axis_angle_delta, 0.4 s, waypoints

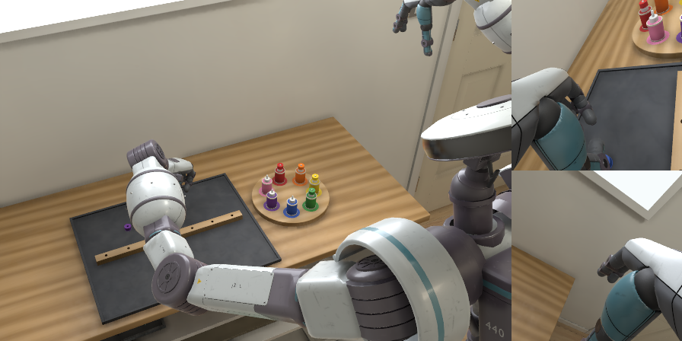R 695 -401 531, 0 0 -100, 99 -14 0, 119, tips 21 -14 152, 30 130 154, 6 130 155. L 899 239 63, -2 0 -100, -59 81 1, 11, tips 24 -36 133, 26 -81 136, 9 -54 93. Camera -356 694 1272, 66 -38 -64, -49 -87 1

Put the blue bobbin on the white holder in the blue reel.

right position: 0.0 0.0 0.0; thumb: 0.0 0.0 0.0
left position: 0.3 3.2 -2.9; rotation: 0.26 -0.36 0.90 2.5; gripper: 1.1; thumb: 0.0 0.0 0.0; index: 0.0 0.1 0.0; middle: 0.0 0.0 0.0
